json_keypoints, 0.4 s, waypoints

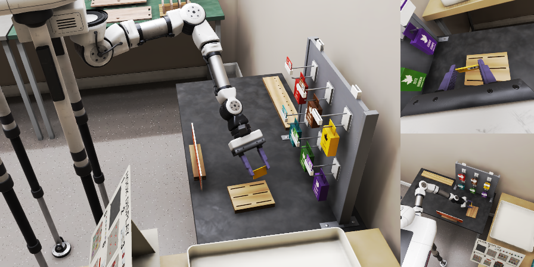R 690 -382 823, 18 -77 -61, -98 -14 -11, 49. Base. Camera 289 -1301 1769, 17 76 -62, 97 -26 -5
{"arm": {"points": [667.6, -290.2, 896.8, 723.4, -377.5, 827.2, 655.7, -387.4, 819.4]}, "base": [0.0, 0.0, 0.000]}

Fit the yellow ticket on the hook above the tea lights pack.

{"arm": {"points": [633.9, -340.3, 980.4, 730.2, -399.3, 929.5, 681.4, -436.3, 918.1]}}
